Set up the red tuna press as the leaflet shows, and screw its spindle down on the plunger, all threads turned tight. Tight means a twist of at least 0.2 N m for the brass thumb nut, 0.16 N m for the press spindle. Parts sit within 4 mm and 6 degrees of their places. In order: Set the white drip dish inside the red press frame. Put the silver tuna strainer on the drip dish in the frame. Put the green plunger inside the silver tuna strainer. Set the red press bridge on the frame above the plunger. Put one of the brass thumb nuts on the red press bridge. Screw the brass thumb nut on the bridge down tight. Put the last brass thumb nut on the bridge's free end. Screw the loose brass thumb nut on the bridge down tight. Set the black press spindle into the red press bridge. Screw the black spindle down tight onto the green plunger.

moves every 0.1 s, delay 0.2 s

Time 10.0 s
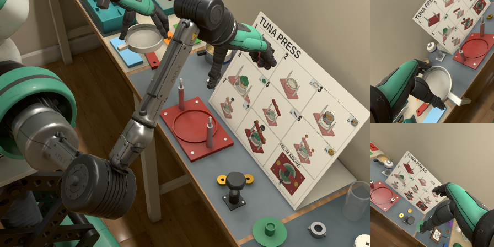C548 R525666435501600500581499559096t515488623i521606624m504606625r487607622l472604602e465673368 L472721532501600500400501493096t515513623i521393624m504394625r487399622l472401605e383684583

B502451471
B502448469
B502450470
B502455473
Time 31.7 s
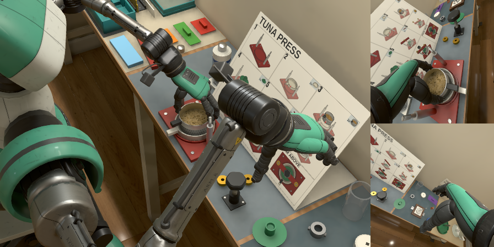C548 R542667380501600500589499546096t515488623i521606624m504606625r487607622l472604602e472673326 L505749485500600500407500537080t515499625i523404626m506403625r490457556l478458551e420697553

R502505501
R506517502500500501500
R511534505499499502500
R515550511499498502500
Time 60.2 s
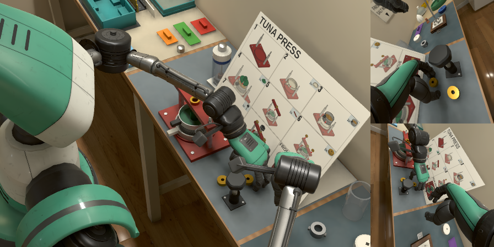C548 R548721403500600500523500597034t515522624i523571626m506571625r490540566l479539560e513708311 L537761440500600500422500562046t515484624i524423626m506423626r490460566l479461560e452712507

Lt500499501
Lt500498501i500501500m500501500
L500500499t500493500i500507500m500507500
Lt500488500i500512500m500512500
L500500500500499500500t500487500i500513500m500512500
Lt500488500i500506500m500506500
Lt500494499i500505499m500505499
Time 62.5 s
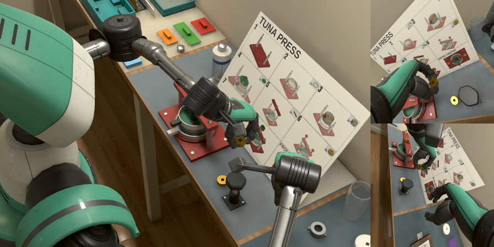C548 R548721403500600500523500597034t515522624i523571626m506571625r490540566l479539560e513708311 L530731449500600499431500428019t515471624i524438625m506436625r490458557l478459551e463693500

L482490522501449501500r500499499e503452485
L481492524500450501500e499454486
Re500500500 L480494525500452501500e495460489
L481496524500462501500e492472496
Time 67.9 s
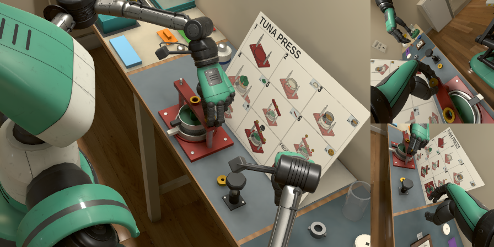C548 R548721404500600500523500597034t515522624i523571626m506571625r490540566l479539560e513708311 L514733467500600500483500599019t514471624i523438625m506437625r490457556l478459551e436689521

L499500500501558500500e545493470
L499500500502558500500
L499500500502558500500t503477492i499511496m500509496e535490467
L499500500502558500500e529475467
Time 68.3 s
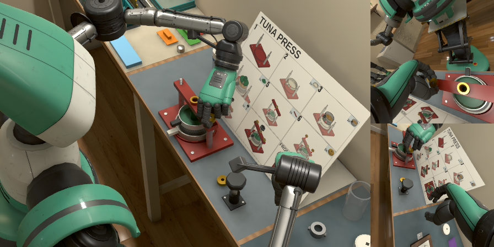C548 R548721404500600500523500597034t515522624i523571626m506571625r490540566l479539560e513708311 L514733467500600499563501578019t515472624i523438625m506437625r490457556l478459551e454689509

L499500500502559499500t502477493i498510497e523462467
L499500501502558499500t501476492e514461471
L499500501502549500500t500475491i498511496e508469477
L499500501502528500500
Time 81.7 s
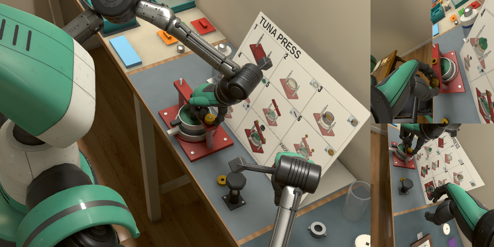C548 R548721403500600500523500597034t515522624i523571626m506571625r490540566l479539560e513708311 L515733467500600500574500433025t515474625i523434625m506433625r490460566l478461559e463658485

L499499500500508500500t502479493i499508497m500508497r500500497l501500497
L499500501500527500500t503469487i498513495m500512494e492489502
L499500501500547500500t502471488m500511495r500500497l501500497
L499499501500558500500t502470488i498514495m500512495r500500497e477482515
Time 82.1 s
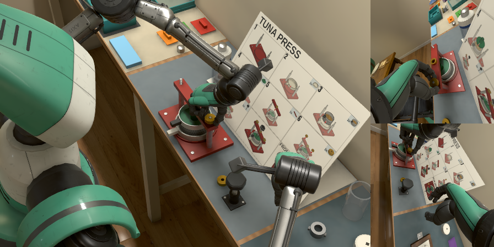C548 R548721403500600500523500597034t515522624i523571626m506571625r490540566l479539560e513708311 L515733467500600500567500426020t516471624i524436625m506436624r490460564l479461557e462656485

L499499501500560500500t502469488m499513495r500500497l500500498
L499499502500560500500t502470488m499512495r500500497l500500498e468488527
L499499501501560500500t502472489i498513496m500511496r500500497l500500498
L499499501501560499500t501474491i498512497m500509497r500499497l500499498e459500536
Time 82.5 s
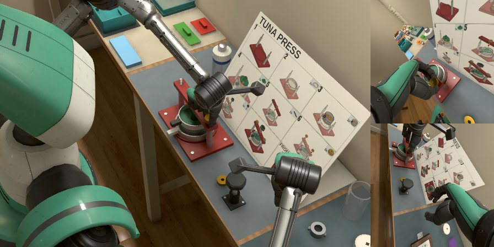C548 R548721403500600500523500597034t515522624i523571626m506571625r490540566l479539560e513708311 L515734467500600499490499400019t516470624i524437624m506437624r490460561l479461555e451650494

L499499501500560499500t501476492i498511497l500499498
L499499501500561500500t501478493i499510497m500508497e454515539
L499499501500559500500t500481494i499510497m500508497r499499499l500499499
L499499500500552499500t499483495i499508498m500506498e466520526
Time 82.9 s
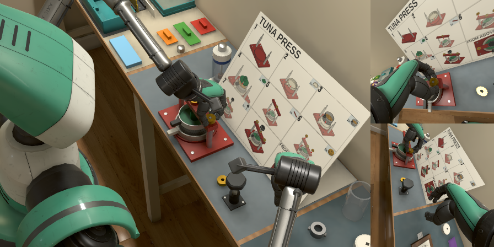C548 R548721403500600500523500597034t515522624i523571626m506571625r490540566l479539560e513708311 L515733467499600500417499444019t516470624i523436625m505436625r490459557l479460552e433653509

L499499500499545499500t499485496r500499499l500499499
L500499500499541499500t500487496i498507498r500498499
L501499500500540499500e491532517
L501499500500540499500t501488496i499507498m500506497e497544518
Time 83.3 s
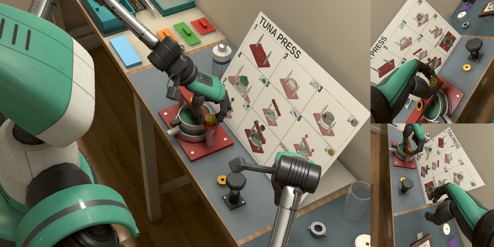C548 R548721403500600500523500597034t515522624i523571626m506571625r490540566l479539560e513708311 L514733467499600500401499514020t515470624i524436625m506435625r490458556l478458551e423661518

L500499501500541499500t501486496e505549515
L500499501500545500500t501483495i499508498m500507497e515547507
L500499501500549500500t501480494i499509497m500508497
L501499500500554500500i498510497
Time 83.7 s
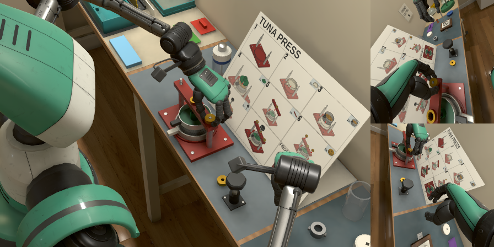C548 R548720404500600500523500597034t515522624i523571626m506571625r490540566l479539560e513708311 L514734467499600500426499567020t515471624i524436625m506436625r490457556l478458551e425680524

L501499500500558499500
L500499500500560499500t500482494e547507478
L500499499501560500500
L500499499502560500500e548494467
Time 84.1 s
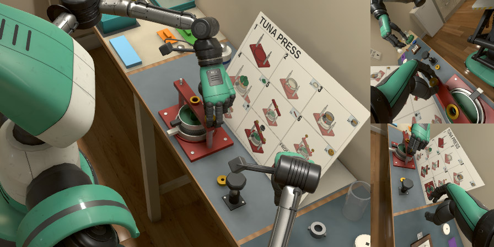C548 R548721404500600500523500597034t515522624i523571626m506571625r490540566l479539560e513708311 L514734468500600499497501600020t515470624i523436625m505435625r490457556l478458551e441688518

L500499499501560500500t500483495i499509497
L500499499502560500500e537488464
L500499499502560500500e529473464
L500499499502560499500e521463466
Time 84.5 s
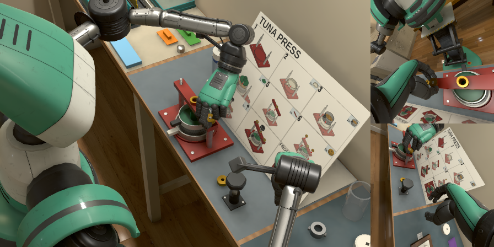C548 R548721404500600500523500597034t515522624i523571626m506571625r490540566l479539560e513708311 L515734467500600498575501566020t515471624i523436625m505436625r490457556l478458551e459686504

L500499500502559499500e514466471
L499499500503543500500
L499499500503519500500e503489491
L499499501502505500500t500482494m500506497
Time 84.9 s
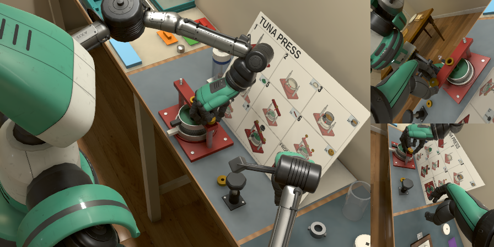C548 R548721404500600500523500597034t515522624i523571626m506571625r490540566l479539560e513708311 L515734467500600498599500488020t515471624i524436625m506436624r490457556l478458551e465674493

hold
L499499500
Lt500483495i499508498m500506498
Lt500492498i499503499m500503499
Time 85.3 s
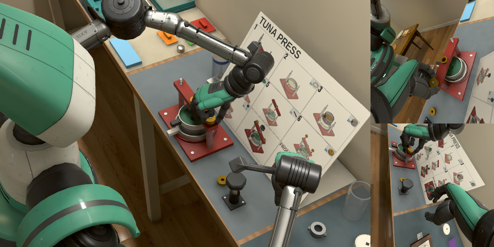C548 R548721404500600500523500597034t515522624i523571626m506571625r490540566l479539560e513708311 L515734467499600499598500479020t515471624i524436625m506436624r490457556l478458551e465673492

L499499500501499499500t500501500i499500500m500499500
L499499500501497499500t500501500i500499500
L500499501501495500500t500501500i500498500m500498500
L500499501500479500500t500501500i500498500m500498500
L500500500500457500500t500503500i500496500m500496500e493505512
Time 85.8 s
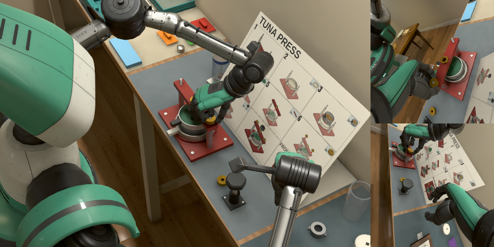C548 R548721404500600500523500597034t515522624i523571626m506571625r490540566l479539560e513708311 L515734467500600499598500482024t516474625i524435625m506435624r490457556l478458551e465673492

L500500501500444500500t500503500i500498500m500498500
L500499502500441500500t500503500e480501526
L499499501500440500500t500501500i500499500m500499501r500501502l500501501
L499499500500440500500r500502506l501502505
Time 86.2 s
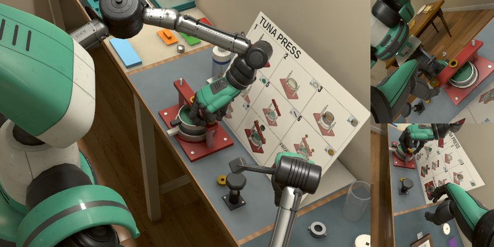C548 R548721403500600500523500597034t515522624i523571626m506571625r490540566l479539560e513708311 L515734467500600500590500543030t516476625i524432625m506432624r490457556l478458551e460675500

L500499500499440499500i500499500m501498500r500501504
L500499501499440499500i500499500m501499500r500503504l501502504
L499499501499440499500r500502504l501501503e451491526
L499499500499440499500
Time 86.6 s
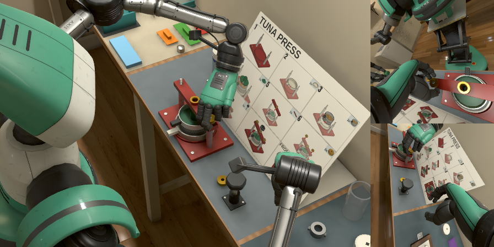C548 R548721403500600500523500597034t515522624i523571626m506571625r490540566l479539560e513708311 L515734467500600500525500597032t515477625i524431625m506430625r490459561l479460555e444675514

L499498500500443499500l500500502e458478510
L499499499499448499500r500499502
L500499499499454499500l500500501e477464492
L500499499499463499500
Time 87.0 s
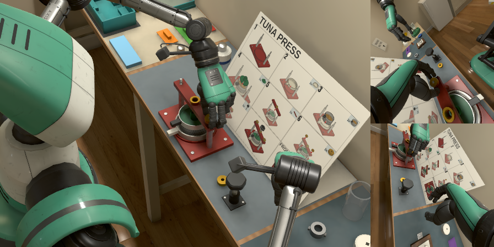C548 R548721404500600500523500597034t515522624i523571626m506571625r490540566l479539560e513708311 L515734468499600501443499582032t515477625i524430625m507430625r490461564l479461558e427666519

L499499499500470500500l500500501
L499500499500473500500e502454467
L500500500500473500500e504458465
L499500501500472501500e505472473
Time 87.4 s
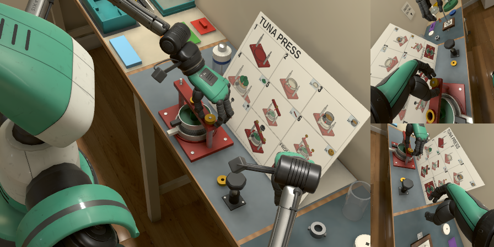C548 R548721403500600500523500597034t515522624i523571626m506571625r490540566l479539560e513708311 L515734467500600500410500543032t515477625i524430625m507430625r490460566l479461559e424648510

L499500500500471501500e505486485
L500499500500470500500e507497495
L501500500500469499500e510507503
L501500500500460500500e519516507
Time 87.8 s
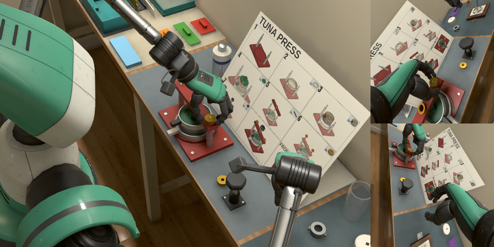C548 R548721403500600500523500597034t515522624i523571626m506571625r490540566l479539560e513708311 L514734467499600500400499503032t515477625i524430625m507430625r490460566l479461560e426641503

L501500500500448500500e533523505
L501499500500441500500e542515490
L500499500500440500500
L499500499500440501500e542499465
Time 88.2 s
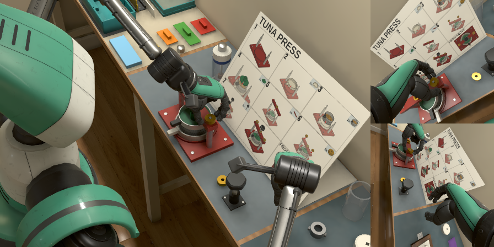C548 R548721404500600500523500597034t515522624i523571626m506571625r490540566l479539560e513708311 L515733468500600500419500442032t515477625i524430625m507430625r490460566l479461560e438648503

L499500498500440501500
L500501498499440500500e537517476
L500501499499440500500
L499501500499440501500
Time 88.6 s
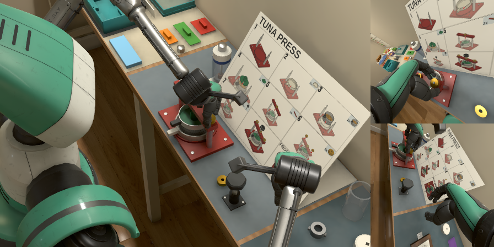C548 R548721403500600500523500597034t515522624i523571626m506571625r490540566l479539560e513708311 L515733467501600500493500400032t515477625i524430625m507430625r490460566l479461560e454651490

L500500500499442501500e520515484
L500500499500461501500
L500499499500484500500
L499500500
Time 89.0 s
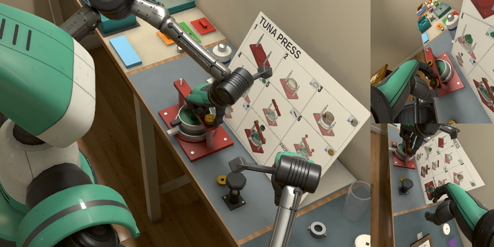C548 R548721404500600500523500597034t515522624i523571626m506571625r490540566l479539560e513708311 L515733467500600500570500429032t515477625i524430625m507430625r490460566l479461560e463657484

hold
hold
hold
Lt500495500i500504500m500504500
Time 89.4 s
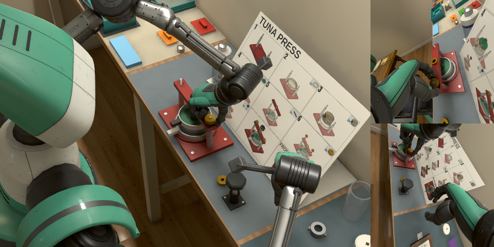C548 R548721403500600500523500597034t515522624i523571626m506571625r490540566l479539560e513708311 L515733467500600500574500433032t515477625i524430625m507430625r490460566l479461560e463658484

L500499500500501500500t500494500m500505500
Lt499494500i500504500m500505500
Lt499500500i500504500m500504500
L499500500500502500500t501487496i499505499m499505498r500500499l500499499
L499500500500508500500t502474491i499510497m499510495r500500497l501500497
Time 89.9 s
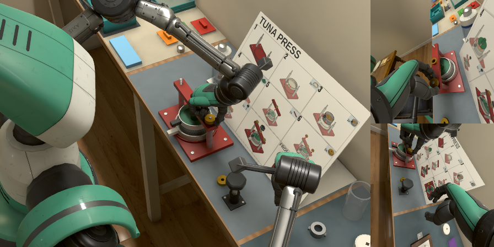C548 R548721403500600500523500597034t515522624i523571626m506571625r490540566l479539560e513708311 L515733467500600500574500433024t515473625i524434625m507434625r490460566l479461560e463658484

L500500500500528500500t502473490i499510496m499510495l501499497
L499500501500548500500t502473489i499511496m500510495r500500497e485484508
L499499501500557500500t502473490m500511496r500500497l501500498
L499499501501559500500r500500497l500500498
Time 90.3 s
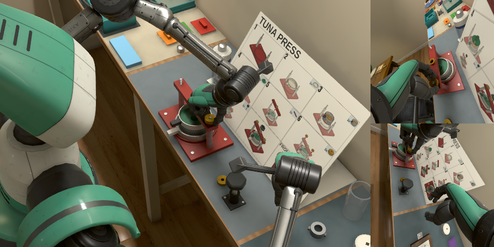C548 R548721403500600500523500597034t515522624i523571626m506571625r490540566l479539560e513708311 L515734467500600500552500415019t516470624i524436625m505436624r490460563l479461557e460654486

L499499501501559500500r500500497l500500498e468489527
L499499501500559500500t502475491i498510497m500510496r500500497l500500498e463492531
L499499501500560500500t501477491i498509497m500509496l500499498
L499499501500560499500t501478492i498508497r500499498l500499498e456508539
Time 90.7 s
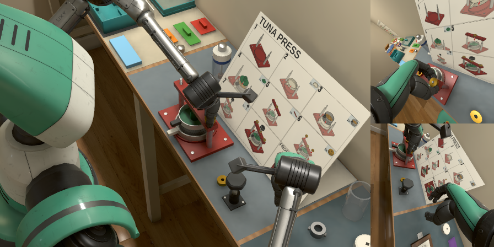C548 R548721403500600500523500597034t515522624i523571626m506571625r490540566l479539560e513708311 L515734467500600500468500405019t516470624i524437625m506436625r490460560l479460554e447650497

L500499501500560499500t501479493m500508497
L500499501500558500500r500499499l500499499e458520534
L500499501499551499500t501478492i498510497m500510496r499499499l500499499
L500499501499544499500e476518518
